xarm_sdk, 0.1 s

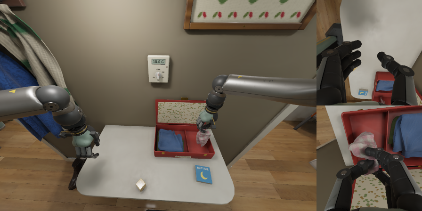R 562 -252 194, 0 -1 -100, 0 100 -1, 0, tips 0 1 140, 23 1 144, 0 17 150, -23 0 144. L 386 328 224, 0 0 -100, 100 0 0, 34, tips 0 26 145, 23 -25 147, 0 -25 147, -23 -25 146. Base. Camera 140 5 715, 77 4 -64, 5 -100 0
right.set_servo_cartesian([561.9, -252.4, 194.0, -179.7, 0.1, -179.9])
right.set_gripper_position(0)
right.move_thumb(0.0, 1.4, 140.2)
right.move_index(23.0, 0.8, 143.6)
right.move_middle(0.0, 16.6, 149.8)
right.move_ring(-23.0, 0.1, 144.0)
left.set_servo_cartesian([385.9, 327.7, 224.3, 180.0, -0.2, 90.1])
left.set_gripper_position(226)
left.move_thumb(0.0, 26.4, 145.0)
left.move_index(23.0, -24.6, 147.0)
left.move_middle(0.0, -24.8, 146.6)
left.move_ring(-23.0, -24.6, 146.4)
base.move(0.0, 0.0, 0.0)

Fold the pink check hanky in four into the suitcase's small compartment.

right.set_servo_cartesian([555.8, -248.2, 215.4, -179.6, -0.1, -179.9])
right.move_thumb(0.0, 4.7, 138.8)
right.move_index(23.0, 0.0, 142.8)
right.move_middle(0.0, -0.2, 143.5)
right.move_ring(-23.0, -0.5, 143.3)
left.set_servo_cartesian([385.8, 327.7, 224.1, 180.0, -0.2, 90.1])
left.set_gripper_position(227)
left.move_thumb(0.0, 25.8, 144.9)
left.move_index(23.0, -24.5, 147.0)
left.move_middle(0.0, -24.4, 146.5)
left.move_ring(-23.0, -24.7, 146.4)
